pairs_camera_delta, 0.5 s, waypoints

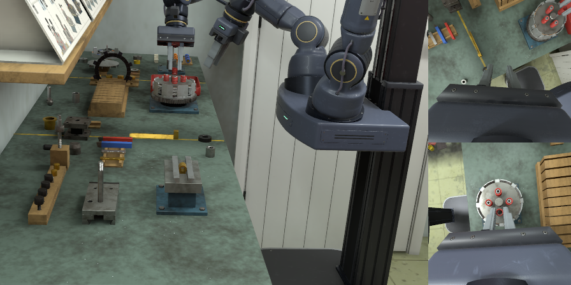R -117 -225 1825, -2 98 -18, -100 -3 -8, 16. L -4 -207 1550, -44 77 46, 42 -28 87, 30. Base. Camera 507, 7 -94 -33

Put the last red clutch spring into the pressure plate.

R: position x=+0 y=+14 z=+5 rotation rx=+0.2 ry=+0.0 rz=+0.1 grip=-16 | L: position x=+0 y=+0 z=+0 | base forward=+0 left=+0 turn_left=+0.0
